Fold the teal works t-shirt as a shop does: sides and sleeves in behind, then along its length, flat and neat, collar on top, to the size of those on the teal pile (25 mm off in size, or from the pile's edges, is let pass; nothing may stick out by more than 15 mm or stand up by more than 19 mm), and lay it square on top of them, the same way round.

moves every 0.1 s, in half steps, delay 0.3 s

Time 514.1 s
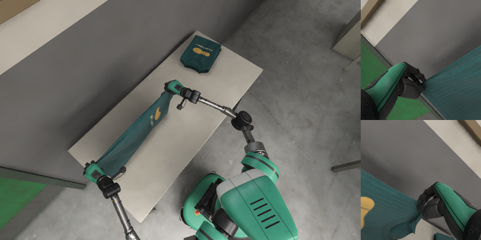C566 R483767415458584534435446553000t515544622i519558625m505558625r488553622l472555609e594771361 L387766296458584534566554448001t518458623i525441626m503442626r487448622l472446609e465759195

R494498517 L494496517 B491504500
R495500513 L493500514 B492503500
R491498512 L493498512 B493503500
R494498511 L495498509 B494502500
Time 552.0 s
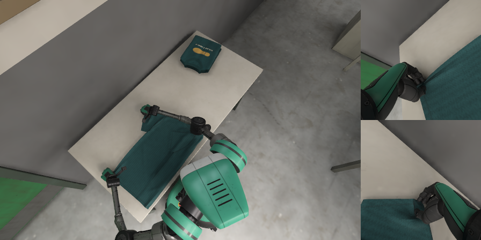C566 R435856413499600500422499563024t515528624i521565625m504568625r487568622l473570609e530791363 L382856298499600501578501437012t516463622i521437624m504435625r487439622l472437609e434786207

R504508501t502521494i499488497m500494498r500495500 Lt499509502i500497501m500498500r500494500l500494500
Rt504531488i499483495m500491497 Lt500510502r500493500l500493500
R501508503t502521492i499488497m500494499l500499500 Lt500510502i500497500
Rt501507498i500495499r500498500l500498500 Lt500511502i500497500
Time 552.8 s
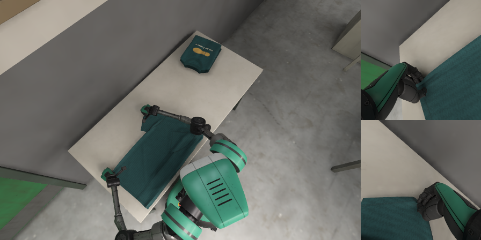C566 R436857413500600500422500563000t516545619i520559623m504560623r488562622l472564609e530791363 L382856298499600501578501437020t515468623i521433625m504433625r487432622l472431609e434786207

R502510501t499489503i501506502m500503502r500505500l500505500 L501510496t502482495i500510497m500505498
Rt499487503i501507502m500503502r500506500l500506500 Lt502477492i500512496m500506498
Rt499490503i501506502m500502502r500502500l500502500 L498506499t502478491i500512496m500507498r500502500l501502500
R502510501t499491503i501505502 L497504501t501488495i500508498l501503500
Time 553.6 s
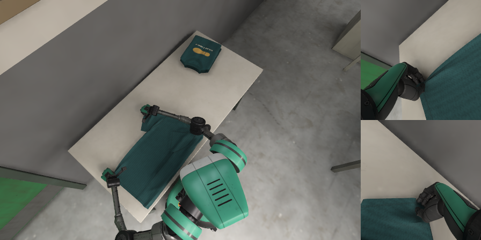C566 R435856413499600500422499563014t515534624i521562625m504563625r488563622l472565609e530790363 L382856298500600501578501437000t517455620i521442623m504440623r487439621l473437609e434786206

Rt500498501i500499500m500498500r500498500l500498500 L498508499t499502502
Rt500499500i500498499 Lt499503502i500499501r500502500l500501500
Rt500504499i500496499m500498499r500495500l500495500 Lt500498500i500501500m500501500l500502500
R502510501t501514496i500491497m500496498r500494500l500494500 Lm500502500r500502500
R502510501t502523492i499487496m500494497 Lt499500500
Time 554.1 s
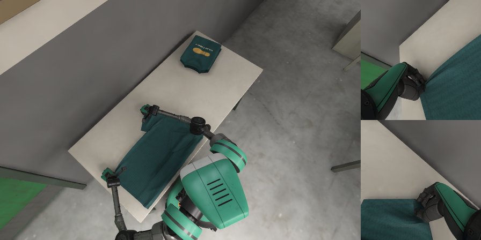C566 R435856413500600500422500563017t515531625i521563626m504563626r488562622l472564609e530790363 L382856298499600501578501437001t516457622i521443624m504440624r487442621l473441609e434786206

Rt503525490i499487495m501494497 Lt499502501i500501500m500501500r500502500l500501500
Rt503521490i499488496m501494498 L500508500t500498500i500503500m500501500
Rt503518491r500499500l500499500 L501508498t500492497i500505498m500503499
R501508503i500489496r500498500 Lt500491497i500506498l500501500
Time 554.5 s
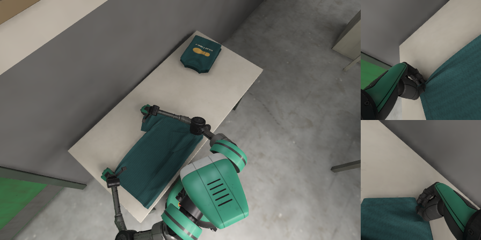C566 R436857413500600500422500563000t515544621i521555624m504557623r488556622l472558609e530791363 L382856298499600501578501437000t516457622i521443624m504442624r487444621l473442609e434786206

Rt502514494l500498500 Lt500493497i500505498r500501500
Rt502510496i500491497m500496499r500498500l500498500 Lt500495499l500501500
Rt501507498i499493498r500498500l500498500 Lt500497499i500504499m500501500
Rt501509496i499492497l500498500 Lt500491496i499507497m501502499
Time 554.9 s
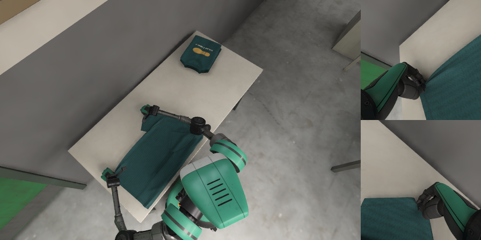C566 R436857413500600500422500563000t516547620i521554624m505557624r488555622l472557609e530791363 L382856298499600501578501437000t517457622i521442625m504443624r487446621l472444609e434786206

Rt501509496i499492497m500496499r500498500 Lt501484493i499511496m501505498
Rt503517492i499488495m500494498 Lt502477488i499515494m501507497
Rt503521489i499486494m500493497 Lt503476488i499516494
R502508501i499485494m500493497 Lt503476487l500501500
Rt503521489m501492497l500499500 L500510500i499517493m500507497
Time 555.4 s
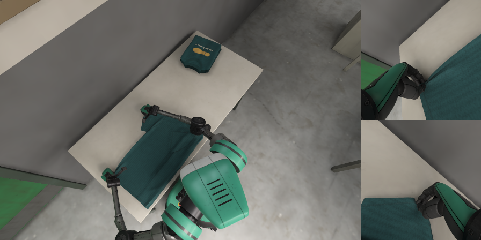C566 R435857413499600500422499563000t515547621i521554624m504556624r488552622l472554609e530791363 L382856298499600501578501437000t517456622i521442625m505444624r487446621l472444609e434786206

Ri498485493 Lt503475487r500501500
Rt503521489i497485493r500499500
Ri497484493l501499500 Ll500501500
R500510500m500492496 L498508499
hold
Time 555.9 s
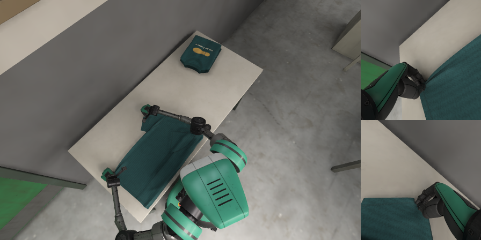C566 R436857413499600500422499563000t516548621i522554625m504556625r488552622l472553609e530791363 L382856298499600501578501437000t517456622i521442625m504444624r487447621l472445609e434786206

Rt504522488m500491496r500499500
hold
hold
R504500501 L501504498
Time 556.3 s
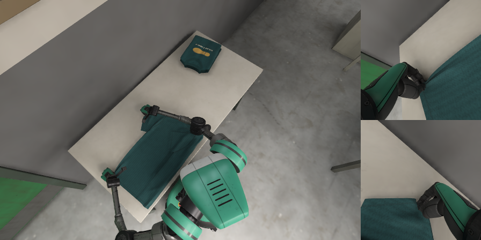C566 R435857413499600500422499563000t514548621i517555625m503556625r487550622l473553609e530791363 L382856298499600501578501437000t517455622i521442625m504444624r487447621l472446609e434786206

R506490500 L501498498
R506478500i503482492l500499500 L501490498496500499500i499518493
R505470498 L501484498m500508497
R505468498 L503482499r500501500
R503474497r500499500 L503486499
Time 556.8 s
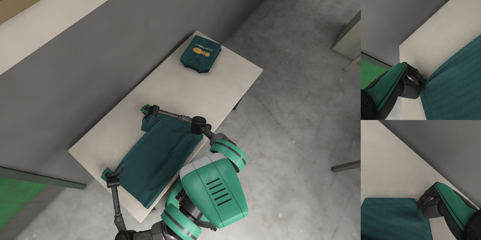C566 R436855413500600500422500563000t515549621i519555625m503556625r488550622l473552609e532791365 L383855298500600500578500437000t517455622i521442625m504444624r487447621l472446609e434785206

R503484499499500497500t503512493i496491496m501495498 L500492500t503474486i499519492l500501500
hold
Rt503511494
R500502500i496490496r500502500
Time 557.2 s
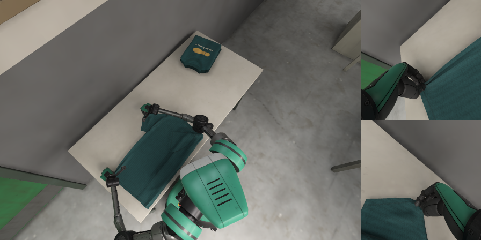C566 R437849412500600500422500563000t515558616i524547622m504551623r487549622l473552609e534790367 L383853298500600499578500437000t516455622i521442625m504445625r487448621l472446609e434784205

Ri496490495l500501500
Lr500501500
R500498500t503508495i499490496m501496498
R503492499t502498499i501497499m501499499r500503500l499504500
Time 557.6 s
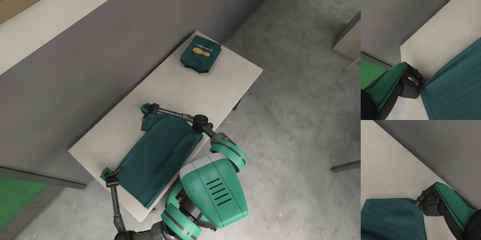C566 R437849412501600500422501563000t514558617i521549624m504551623r488550622l473552609e534790366 L383853298500600499578500437000t516455622i521442625m504445625r487448621l472447609e434784205

R503486497501500503500t501485504i502505503m500504501r500506500l500505500
R505484498t499472505i501514504m500509501r500511500l500509500
R505484498501500503500t498478506i502510504m499508503r500506500l500506500
R506484496t498474506i502514504m500513503r500508500l500509500
